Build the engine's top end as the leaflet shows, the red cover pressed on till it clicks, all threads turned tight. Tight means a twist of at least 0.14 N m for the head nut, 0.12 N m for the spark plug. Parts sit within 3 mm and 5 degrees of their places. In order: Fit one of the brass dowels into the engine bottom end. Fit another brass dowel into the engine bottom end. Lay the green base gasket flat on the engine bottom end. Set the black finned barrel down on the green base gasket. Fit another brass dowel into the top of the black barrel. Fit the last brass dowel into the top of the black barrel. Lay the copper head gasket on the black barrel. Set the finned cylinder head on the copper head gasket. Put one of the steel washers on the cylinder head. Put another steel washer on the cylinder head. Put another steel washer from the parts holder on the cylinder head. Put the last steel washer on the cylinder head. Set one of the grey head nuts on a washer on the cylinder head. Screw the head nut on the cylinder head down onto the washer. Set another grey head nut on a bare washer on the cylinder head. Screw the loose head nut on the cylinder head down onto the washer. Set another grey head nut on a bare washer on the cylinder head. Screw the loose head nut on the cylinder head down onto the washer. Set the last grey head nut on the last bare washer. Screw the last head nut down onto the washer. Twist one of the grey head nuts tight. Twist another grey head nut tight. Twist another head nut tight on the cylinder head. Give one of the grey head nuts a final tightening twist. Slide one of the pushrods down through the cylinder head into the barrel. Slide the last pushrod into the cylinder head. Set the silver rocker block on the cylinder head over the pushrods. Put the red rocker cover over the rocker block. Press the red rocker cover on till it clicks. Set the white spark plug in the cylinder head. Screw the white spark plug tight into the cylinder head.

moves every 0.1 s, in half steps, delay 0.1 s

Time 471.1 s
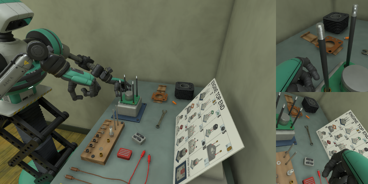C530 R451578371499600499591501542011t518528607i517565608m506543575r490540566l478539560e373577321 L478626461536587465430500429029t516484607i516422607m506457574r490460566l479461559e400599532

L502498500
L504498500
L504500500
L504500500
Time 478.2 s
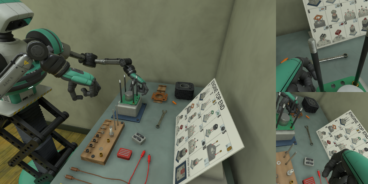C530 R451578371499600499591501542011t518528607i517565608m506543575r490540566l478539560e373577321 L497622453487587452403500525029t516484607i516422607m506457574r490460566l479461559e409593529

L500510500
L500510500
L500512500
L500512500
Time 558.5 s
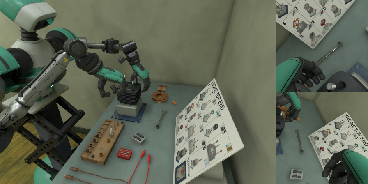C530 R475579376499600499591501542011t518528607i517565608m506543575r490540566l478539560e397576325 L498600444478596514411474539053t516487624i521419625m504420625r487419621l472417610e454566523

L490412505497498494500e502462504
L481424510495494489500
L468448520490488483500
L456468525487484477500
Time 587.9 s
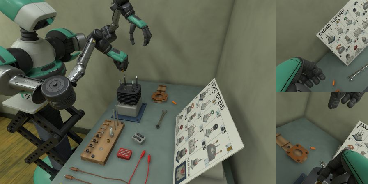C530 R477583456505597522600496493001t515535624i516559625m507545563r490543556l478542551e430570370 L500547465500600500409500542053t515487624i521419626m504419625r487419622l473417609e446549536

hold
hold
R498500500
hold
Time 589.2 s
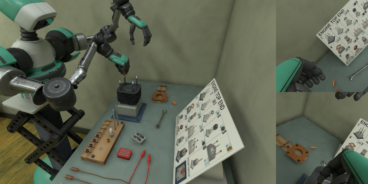C530 R478588456507597522600495491001t515535624i516559625m507545563r490543556l478542551e429572370 L500547464500600500409500542053t515487624i521419626m504419625r487419622l473417609e446549536

hold
R500502500
hold
hold
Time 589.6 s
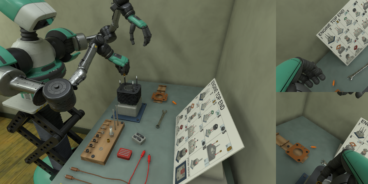C530 R478589456507597522599495491001t515535624i516559625m507545563r490543556l478542551e429573370 L500547464500600500409500542053t515487624i521419626m504419625r487419622l473417609e446549536

R498518500
R500536500
R500548498
R500548498
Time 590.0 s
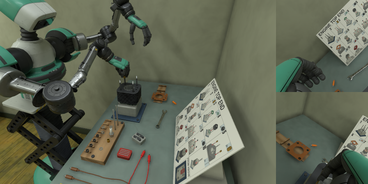C530 R478594456507597522600495491001t515536624i516559625m507545563r490543556l478542551e428574370 L500547464500600500409500542053t515487624i521419626m504419625r487419622l473417609e446549536

R498542500
R500532500
R500518500
hold
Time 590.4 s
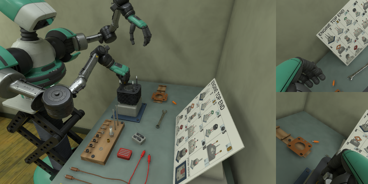C530 R478602456507597522600495491001t515536624i516559625m507545563r490543556l478542551e427579369 L500547464500600500409500542053t515487624i521419626m504419625r487419622l473417609e446549536

hold
hold
R498500498502500498500
R498504498
R496506502
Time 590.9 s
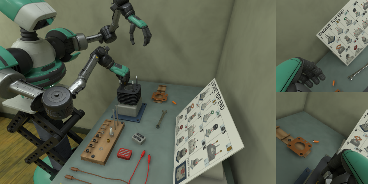C530 R478603456508597523599494491001t515536624i516559625m507545563r490543556l478542551e427579368 L500547464500600500409500542053t515487624i521419626m504419625r487419622l473417609e446549536

R494504505
R496500498e502494496
R497500494
R498500498
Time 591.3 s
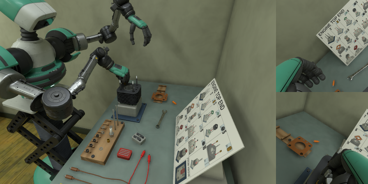C530 R478603456508597523599494491001t515537624i516560626m507545563r490543556l478542551e426580368 L500547464500600500409500542053t515487624i521419626m504419625r487419622l473417609e446549536

R498500504
R500500500
R499500494
R500502498
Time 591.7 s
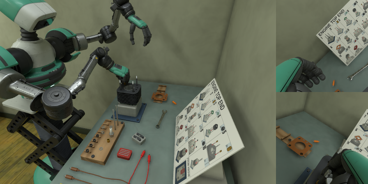C530 R478603456508597523599494491001t515536624i516560626m507545563r490543556l478542551e427579368 L500547464500600500409500542053t515487624i521419626m504419625r487419622l473417609e446549536

R500502504
R500500500
R501502494
R502502500
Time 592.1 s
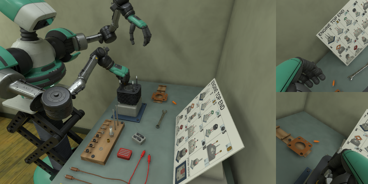C530 R478603456508597523599494491001t516536624i516559626m507545563r490543556l478542551e426579367 L499547464500600500409500542053t515487624i521419626m504419625r487419622l473417609e446549536

R503502506
R502502500
R501502494
R502502500
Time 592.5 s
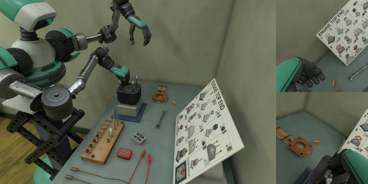C530 R478603456508597523599494491001t516536624i516559625m507545562r490543556l478542551e426580367 L499547464500600500409500542053t515487624i521419626m504419625r487419622l473417609e446549536

R503502506
R502502500
R503502494
R502502496
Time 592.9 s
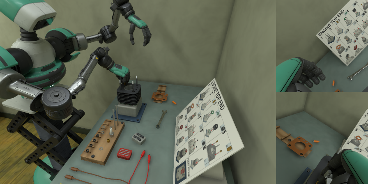C530 R478603456508597523599494491001t516536624i516559625m507545562r490543556l478542551e427579368 L499547464500600500409500542053t515487624i521419626m504419625r487419622l473417609e446549536

R498502500
hold
hold
hold
hold
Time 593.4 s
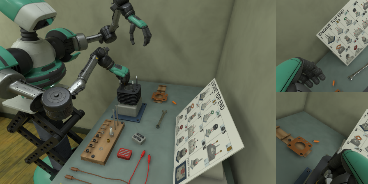C530 R478603456508597523599494491001t516536624i516559625m507545562r490543556l478542551e426580368 L499547464500600500409500542053t515487624i521419626m504419625r487419622l473417609e446549536

Rt500504499i501496499
R500498498t501500500i500499500
R499490490t500499500i500501500
R500482480t500498500i500501500
R500482484t500498500i500502500
Rt499495500i499504500m500499503r500498502l500499502
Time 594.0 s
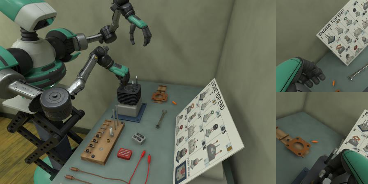C530 R478601454508597523599494491003t516534624i516560626m507545562r490543556l478542551e426579366 L500547464500600500409500542053t515487624i521419626m504419625r487419622l473417609e446549536

Rm500499504r500499504l500499503
Rm500499508r500498507l501498506
Rl500499504
R500500504500492500500r500500504
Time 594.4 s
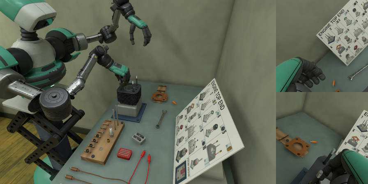C530 R478601453508597523599494491009t515530624i515564626m507543568r490541561l478540555e426579366 L500547464500600500409500542053t515487624i521419626m504419625r487419622l473417609e446549536

R499500508500482500500m499500502r500500502l500500502
R501502510500474500500m499500502r500500502
R501502512500472500500m500500502
R501508510500480500500m500500502r500500502l500500502e499496492
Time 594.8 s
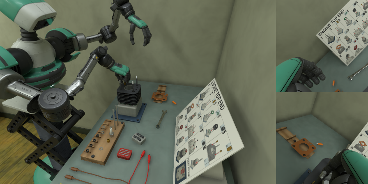C530 R478601455504597524600494505009t515530624i515564626m506543572r490541564l478540558e426579365 L499547464500600500409500542053t515487624i521419626m504419625r487419622l473417609e446549536

R501514506500488500500m500500502r500499501
Rr500499501
Rl501499501
hold
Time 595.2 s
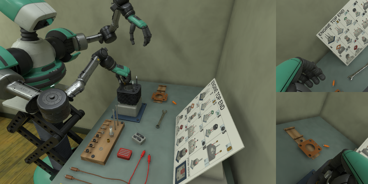C530 R478603456502597524599495513009t515530624i515564626m506543574r490540566l479539560e425579363 L500547464500600500409500542053t515487624i521419626m504419625r487419622l473417609e446549536

hold
Rt500505500i501494500
hold
Rt500505500i501494500
Rt500504500
Rt500501500i500497499
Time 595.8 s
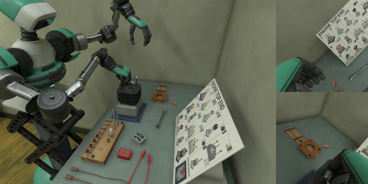C530 R478603456502597524599495513002t515534624i516560626m506543574r490540566l479539560e425579363 L500547464500600500409500542053t515487624i521419626m504419625r487419622l473417609e446549536

Rt500505499i501493498m500500499r500500499l500500499
Rt501509497i502489496m500500497r500500497l500500497
Rt501510496i502488496l501500497
R498500500t501510496i502488496m500500497r500500497
Rm500500497r500500497l501501497
Rm500500497
Rm500500497r500500497
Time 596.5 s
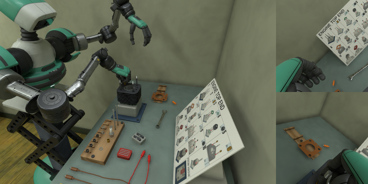C530 R478603456502597524599495513000t515536624i516558626m506544570r490540562l479539556e425579363 L500547464500600500409500542053t515487624i521419626m504419625r487419622l473417609e446549536

Rm500500497r500500497l500500498
hold
Rm500500497r500501497l500500498
hold
R500500498
R502500498500502500500m500501498r499501499l500501499
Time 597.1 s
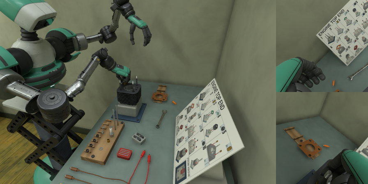C530 R478603456502597524599495513001t515536624i516558626m506544565r491541557l479540552e425579363 L500547464500600500409500542053t515487624i521419626m504419625r487419622l473417609e446549536

R504500500500508500500
R502500502500512500500
R500500504500514500500r500502499l500501499
R496500504500514500500
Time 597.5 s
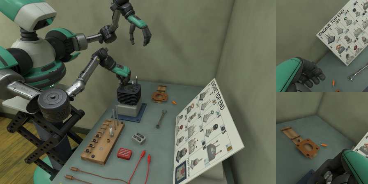C530 R478603456504597524600495507001t515534624i517557625m506545563r490541557l478541552e426579364 L499547464500600500409500542053t515487624i521419626m504419625r487419622l473417609e446549536

R494500501500512500500
R496500498500512500500
R498500496500512500500
R500500496500514500500
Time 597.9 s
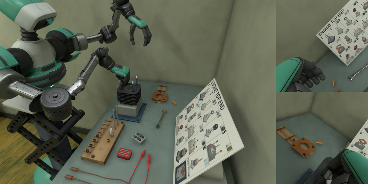C530 R478603456506597523600494497001t515535624i517558626m506545563r490543556l478542551e426579366 L500547464500600500409500542053t515487624i521419626m504419625r487419622l473417609e446549536

R502500498500514500500t503509498i501490497
R502500502500514500500t503510498i501489497
R500502502500512500500
R496502502500512500500t503511497
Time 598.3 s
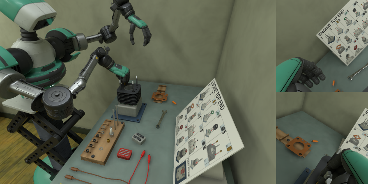C530 R478603456508597523599494488001t515534624i517557626m506545563r490543556l478542551e427580369 L499547464500600500409500542053t515487624i521419626m504419625r487419622l473417609e446549536

R496502502500514500500
R496502500500514502500
R498502498500512502500
R500502498500512500500
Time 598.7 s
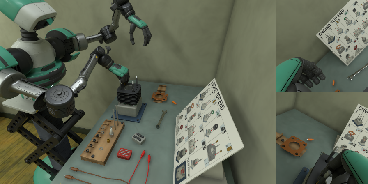C530 R478603456510597522597495477001t515535624i516558626m506545563r490543556l478542551e427580371 L500547464500600500409500542053t515487624i521419626m504419625r487419622l473417609e446549536

R500502500500514500500
R500502502500514500500
R500502504500514500500
R498502502500512500500e506490513
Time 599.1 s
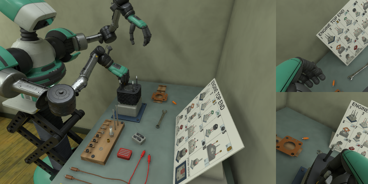C530 R478603456512597521595495469001t514535624i516558626m506545563r490543556l478542551e428580374 L499547464500600500409500542053t515487624i521419626m504419625r487419622l473417609e446549536

R496504500500512500500
R498504500498510500500t505510497i501489496e507482505
hold
R500504500e504484498
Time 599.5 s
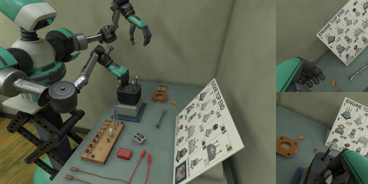C530 R478603456514597520592494462001t514536624i516558626m506545563r490543556l478542551e429578376 L500547464500600500409500542053t515487624i521419626m504419625r487419622l473417609e446549536

hold
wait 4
R500502500t503505499i501494498
R500498500t499500500i500499500
R498494498500494500500t500499500i500501500
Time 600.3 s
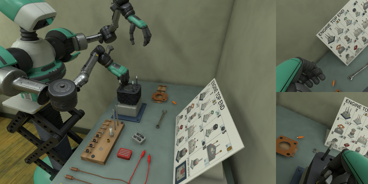C530 R478603456514597520592494462001t515535624i516559626m506545563r490543556l478542551e429576375 L499547464500600500409500542053t515487624i521419626m504419625r487419622l473417609e446549536

R497490494500488500500t500498500i500502500
R495488489502482500500t501498500i500502500
R494490487502478500500t500497500i499502500
R495492489500480500500t500496500i499505499m500500502r500499504l500499503
